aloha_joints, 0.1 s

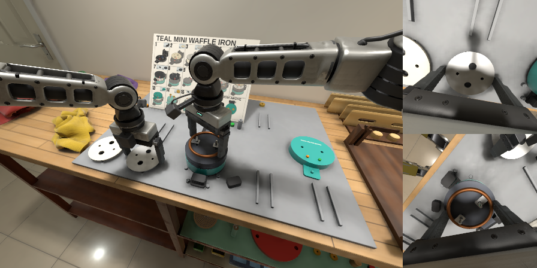R joints 100 14 -99 89 100 -84 119, 440 -7 91, 0 -1 -100, 71 71 0, 100. L joints 106 41 -119 103 98 -70 -137, 441 184 30, 0 0 -100, -27 -96 0, 110. Torso joints 396. Base. Head 1 42. Camera 124 2 405, 74 1 -67, 2 -100 0
[1.852, 0.713, -2.076, 1.803, 1.713, -1.216, -2.400, 1.00, 1.748, 0.243, -1.730, 1.550, 1.746, -1.465, 2.070, 0.91, 0.396, 0.000, 0.000, 0.000, 0.018, 0.733]

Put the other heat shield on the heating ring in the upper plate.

[1.852, 0.713, -2.076, 1.803, 1.713, -1.216, -2.400, 1.00, 1.739, 0.243, -1.735, 1.551, 1.736, -1.458, 2.072, 0.87, 0.396, 0.000, 0.000, 0.000, 0.018, 0.733]
